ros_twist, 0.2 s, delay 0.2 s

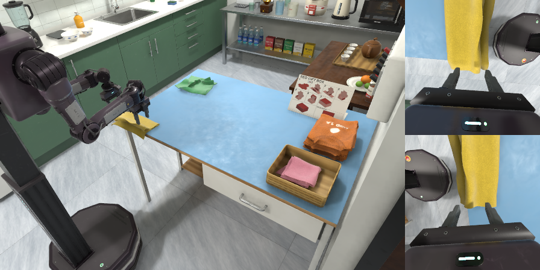R 487 -107 884, 4 7 -100, 100 0 4, 59. L 487 113 883, 4 -8 -100, -100 1 -4, 59. Base. Camera -264 -1130 1739, 60 49 -63, 59 -81 -6

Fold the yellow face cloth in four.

right_twist: {linear: {x: -0.060, y: 0.003, z: 0.001}, angular: {x: 0.17, y: -0.58, z: 0.04}}
right_gripper: {position: 0.056}
left_twist: {linear: {x: -0.057, y: 0.010, z: 0.000}, angular: {x: -0.15, y: -0.58, z: -0.06}}
left_gripper: {position: 0.056}
cmd_vel: {linear: {x: 0.000, y: 0.000}, angular: {z: 0.00}}
